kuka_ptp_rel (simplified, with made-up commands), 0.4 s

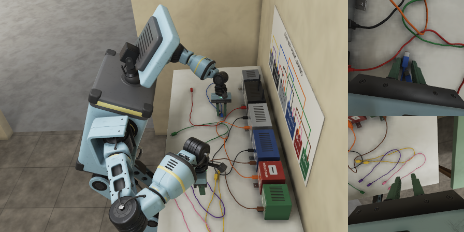R joints 115 79 -81 131 95 -97 53, 366 -353 1020, 6 -1 -100, -1 -100 1, 28. L joints 91 62 -91 93 97 -61 -67, 478 331 798, 0 -34 -94, -100 4 -1, 28. Torso joints 436. Base. Camera 391 -1118 2042, -10 75 -65, 99 5 -9

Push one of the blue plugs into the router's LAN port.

L: PTP_REL {A1 -0.27, A2 -0.20, A3 -0.02, A4 -0.39, A5 -0.01, A6 0.22, A7 -0.24}
